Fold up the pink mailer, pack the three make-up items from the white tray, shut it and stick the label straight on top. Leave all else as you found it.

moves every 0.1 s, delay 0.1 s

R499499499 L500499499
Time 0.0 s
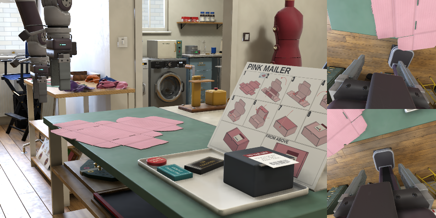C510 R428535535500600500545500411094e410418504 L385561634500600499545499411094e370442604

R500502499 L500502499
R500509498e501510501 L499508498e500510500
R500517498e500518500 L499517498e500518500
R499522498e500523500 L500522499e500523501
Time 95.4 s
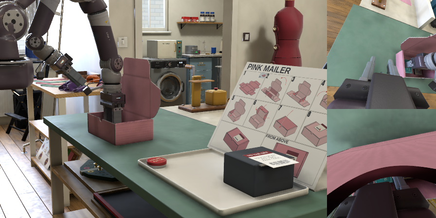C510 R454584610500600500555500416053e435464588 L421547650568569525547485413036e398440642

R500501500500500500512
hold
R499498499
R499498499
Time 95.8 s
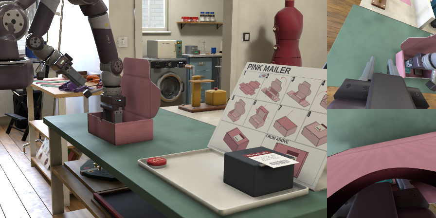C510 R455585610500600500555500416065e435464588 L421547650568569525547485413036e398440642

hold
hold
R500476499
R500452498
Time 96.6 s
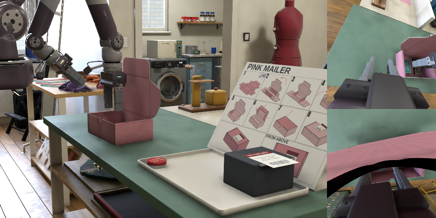C510 R458561604500600500555500416065e431445578 L421547650568569525547485413036e398440642

R528493452
R528497449499501500500
R527498449499504500500
R527498449499509499500
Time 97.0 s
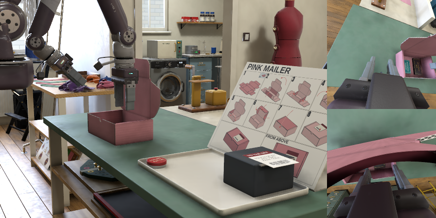C510 R470559583499600501553501415065e438443565 L422547650568569525547485413036e398440642

R527498450499514499500
R528498450499517499497
R527499450499519500500
R526499449499520500500
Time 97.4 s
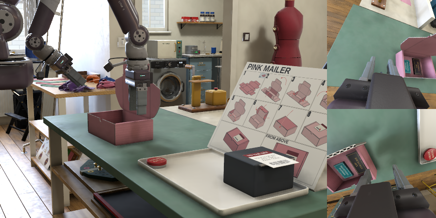C510 R482559562499600501531501405062e445444552 L421547650568569525547485413036e398440642

R523499448499520499500
R518500446499519499500
R515500445499519499500
R511501444499520500500
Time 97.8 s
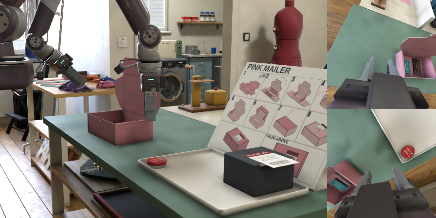C510 R491559540500600501503501400062e449446539 L421547650568569525547485413036e398440642

R510504445499520500500
R510509449499518500500
R507519463499512499500
R503525478499506499500
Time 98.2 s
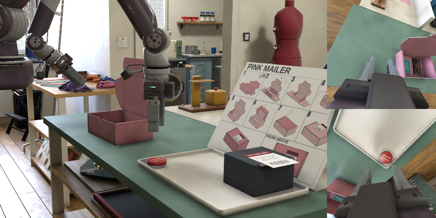C510 R496564520500600501478501402062e453452527 L421547650568569525547485413036e398440642

R500518491
hold
hold
hold
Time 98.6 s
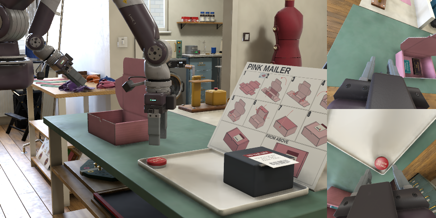C510 R496569517500600501476501403062e454456525 L422547650568569525547485413036e398440642

hold
hold
R500515499
R501529499
R500530500
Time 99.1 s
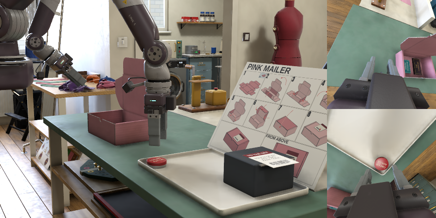C510 R496573517500600500476500403062e457461525 L421547650568569525547485413036e398440642

R499524501
R498518501
R498513500
R499506500
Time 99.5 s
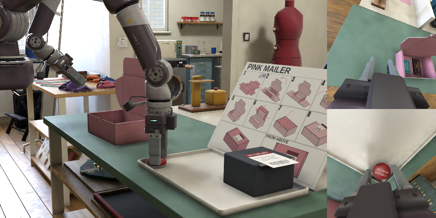C510 R496583517500600500476500403062e459468524 L422547650568569525547485413036e398440642

R499501500499500500460
R499499501499500500460
R499500501500500500460
R499500500500500500490
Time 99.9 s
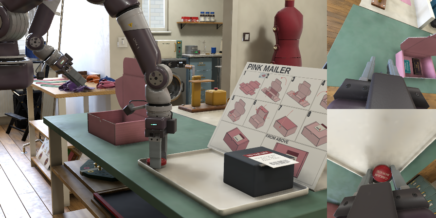C510 R496584517500600500476500403052e459468525 L422547650568569525547485413036e398440642

R499500500500500500490
R499500500500500500490
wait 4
R498478500
R498456502500499500500
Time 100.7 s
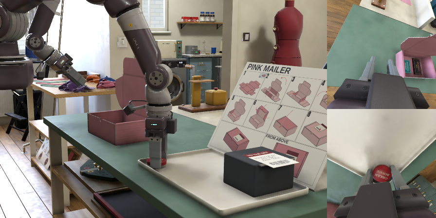C510 R496584517499600500476500403052e459466525 L422547650568569525547485413036e398440642

R497448511500494500500
R494453522500489500500
R491467536500485500500
R489481546500482501500
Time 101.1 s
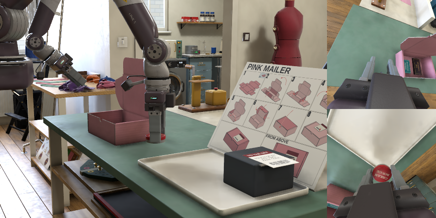C510 R495564523501600499487499401052e452450531 L421547650568569525548485413036e398440642

R488489551501481501500
R487491552501481501500
R484493552501481500500
R481494551501480500500
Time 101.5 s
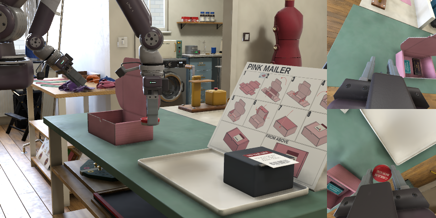C510 R490560545500600499515499401052e448446544 L422547650568569525548485413036e398440642

R478495550501480500500
R475497549501481501500
R473499548501481501500
R473499548501482500500
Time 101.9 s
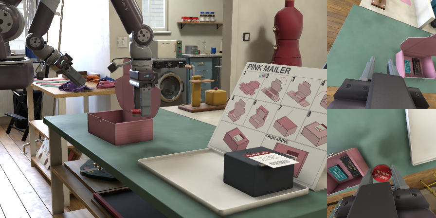C510 R481558566500600499542499409052e443443556 L421547650568569525548485413036e398440642

R472499548501488500500
R471499547
R472499547
R473499547
